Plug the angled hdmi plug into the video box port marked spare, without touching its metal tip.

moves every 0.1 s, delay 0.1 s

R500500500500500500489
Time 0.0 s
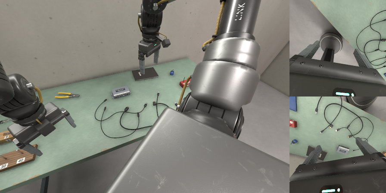C546 R506584378500600500444500417110e558492349 L425604295500600500556500583110e414503239

R501503500501496500500
R503507501504489499478
R506514502507479498500
R509520504510470496467
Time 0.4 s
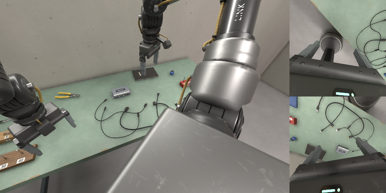C546 R507586378501600503452503412110e559492349 L425604296500600500556500583110e414503239

R511526505511462494500
R512529505513457492475
R511531505513455489500
R510530505514455487489
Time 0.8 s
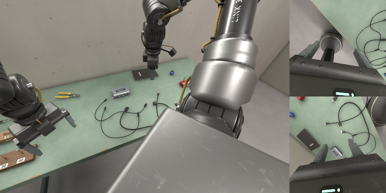C546 R511596380503598519502519402066e559494351 L425604296500600500556500583110e414503239

R509530505513455484500
R508530504513456482489
R507530504512457479500
R506530504512458478489
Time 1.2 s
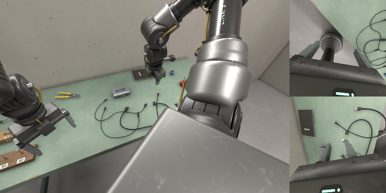C546 R515610382507591542567526431043e549500359 L425604296500600500556500583110e414503240

R505529505512459475500
R504530504512460473500
R503527503511464473500e432536521
R501524502509469476500e436541516
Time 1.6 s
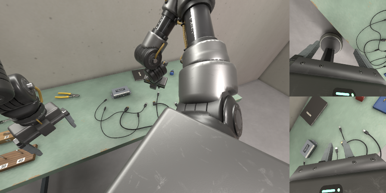C546 R516620384510581558596507474032e533507365 L425604296500600500556500583110e413503239

R501519502507476480500e443536509
R501515501505482484500
R500508500503490490500
R500503500502496496500
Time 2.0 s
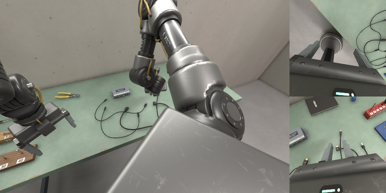C546 R517627384510573567598483504032e510521369 L425604295500600500556500583110e414503239

R500500500501499499500
hold
hold
hold
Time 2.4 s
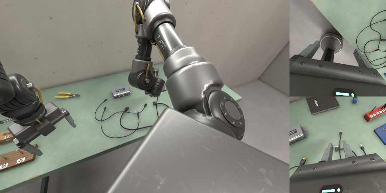C546 R517627384510572568598481505032e505524369 L425604296500600500556500583110e414503239

R500504500e502504501 L500505499e500505500
R500512500e502512501 L500512499e500512500
R500521500e500521501 L500521499e499521500
R500528500e497528501 L500527500e499525501
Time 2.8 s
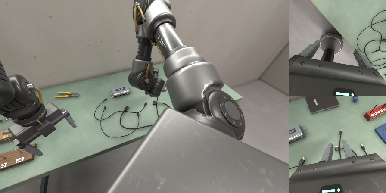C546 R517628385511572568598481505032e505524369 L425604295500600500556500583110e413503240

R500528500e497528501 L500528500e499526501
R500526500e498526500 L500526500e500525501
R500523499e500524500 L500524500e500524500
R500523499e501524500 L500523500e500524500
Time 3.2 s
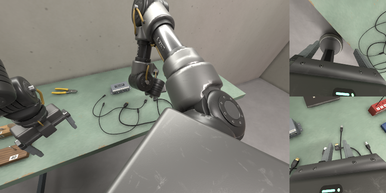C546 R517629385511572568598481505032e504526369 L425606295500600500556500583110e413504240

R500523499e501523500 L500523500e500523500
R500523500e500523500 L500523500e500523500
R500520500e502519499 L500520500e501521499
R500513500e505512499 L500513499e501516497
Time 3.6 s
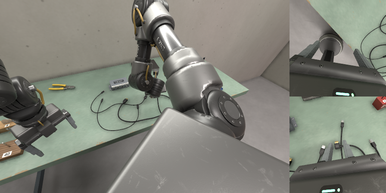C546 R517629384511572568598481505032e505525369 L425605295500600500556500583110e413504240

Re504504499
L500500499
hold
hold
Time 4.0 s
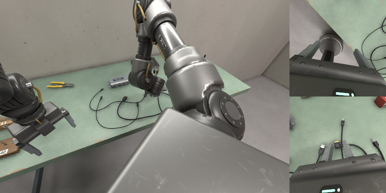C546 R517627385510572568598481505032e506523369 L425603295500600500556500583110e413503239

hold
R498503505
R496505509499501500500
R497508509
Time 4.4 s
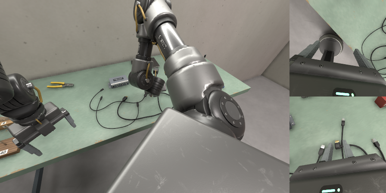C546 R517628386511572568598481505032e506524369 L425604295500600500556500583110e414503239

R499509505
R501510502
R501510500
R501508500
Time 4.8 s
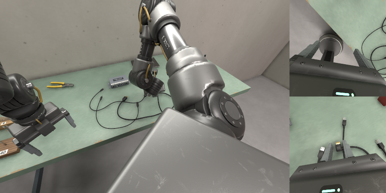C546 R516631388511573567598481505032e510526371 L425604295500600500556500583110e414503239

R501505500
R501502500
hold
hold
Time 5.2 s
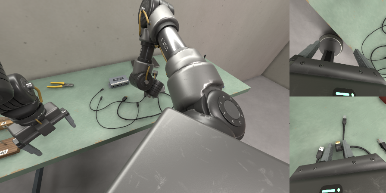C546 R517633388511573567598481505032e510528372 L425604295500600500556500583110e414503239

R500500499500500500468
hold
hold
hold
hold
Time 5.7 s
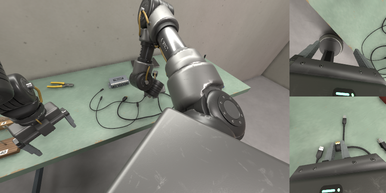C546 R517633387511573567598481505019e509528372 L425604295500600500556500583110e414503239

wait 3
R497495501500498502500
R491490502499495503500
R476487505498491505500
R461487507498488506500
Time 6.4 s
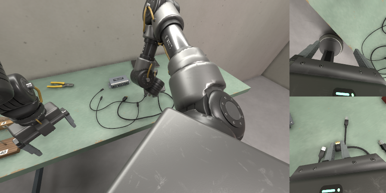C546 R513631388505574567598484511019e518525372 L425604295500600500556500583110e414503239

R451490510498487507500
R448495512499488506500
R448499514499490506500
R449502514499490505500
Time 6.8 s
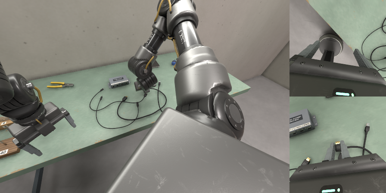C546 R493628393489575565596492526019e527524373 L425604295500600500556500583110e413503239

R450503515499490506500
R452504517499489506500
R462505517499492505500
R472506516500495503500
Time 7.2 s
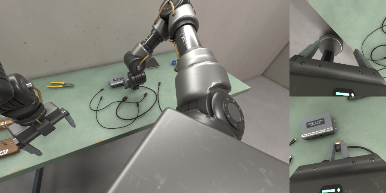C546 R476629399476575562593498538019e529528374 L425604295500600500556500583110e414503239

R484505512
R491503508
R497501503
hold
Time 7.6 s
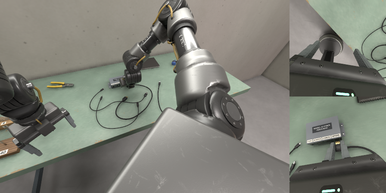C546 R471631403474574562592499539019e528530375 L425604295500600500556500583110e414503239

hold
hold
R499501502
R498501504499500500500
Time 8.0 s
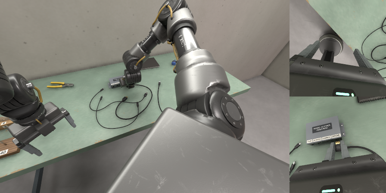C546 R471631403474574562592499539019e528530375 L425604295500600500556500583110e414503239

R498501505
R498500505
R498500504
R498500505
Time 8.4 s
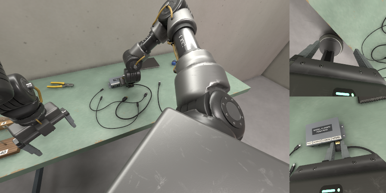C546 R470631405474575561592500540019e528530375 L425604295500600500556500583110e413503239

R498500505501500501500
hold
hold
R498501505502500500500
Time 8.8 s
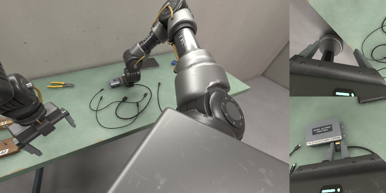C546 R470631405474575560592500540019e528530375 L425604296500600500556500583110e413503240

R498502505502500499500
R498502506501500501500
R498502505500500503500
hold
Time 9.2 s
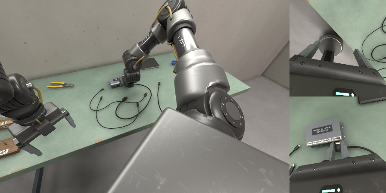C546 R470631406474575561592500540019e528530376 L425604296500600500556500583110e414503240

R499502504500500500500
hold
hold
R499501504501500500500
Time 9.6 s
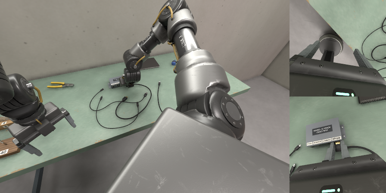C546 R470631405474575561592500540019e528530376 L425604296500600500556500583110e413503240

hold
hold
R499500503504500502508
R499499502507500503500
R499498501510500504500
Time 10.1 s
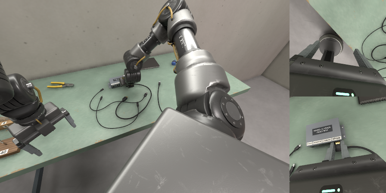C546 R470631405472572564592500540019e528531376 L425604295500600500556500583110e413503240

R499498501510500504500
R499498501510500505508
R499498502510500505500
R499499502510500504500
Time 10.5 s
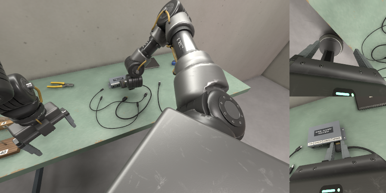C546 R470631405468561572592500540020e527534376 L425604295500600500556500583110e413503240

R500499501508501503500
R500500501505501502500
hold
R499501501
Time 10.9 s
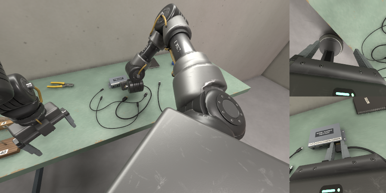C546 R470631405467555577592500539020e525536377 L425604295500600500556500583110e414503239

hold
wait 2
R499501502499500500490
R499501503
R498501504
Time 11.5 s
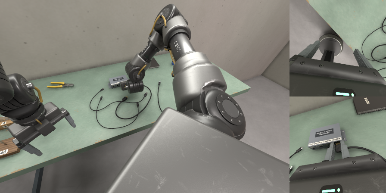C546 R470631406467555577592500539019e525536377 L425604296500600500556500583110e413503240

R498501506500500499500
R497501507
R497502507500500501500
hold
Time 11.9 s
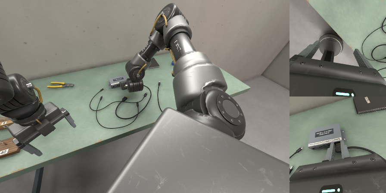C546 R470631406467556576592500539019e525536377 L425604296500600500556500583110e413503240

hold
hold
R498501504
R499500501501500500510
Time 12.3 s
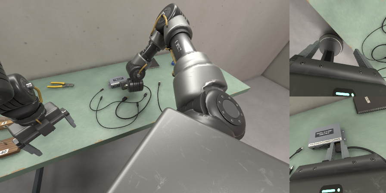C546 R470631406467556576592501540019e526536377 L425604296500600500556500583110e413503240

R500500501500500500507
R499500500500500500500
hold
R500500500
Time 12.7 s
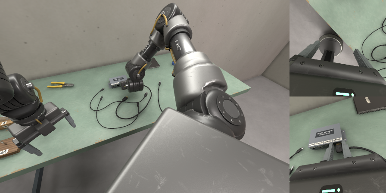C546 R470630406467556576592501539026e525536377 L425604296500600500556500583110e414503240

R502497496499501499500
R504494491498502499500
R505493485
R507497483499500500484
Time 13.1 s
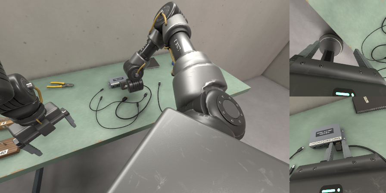C546 R471629403469557576592501538026e524535376 L425604295500600500556500583110e414503239

R506503487500500499500
R503508495
R499507503
R497504507500500500500
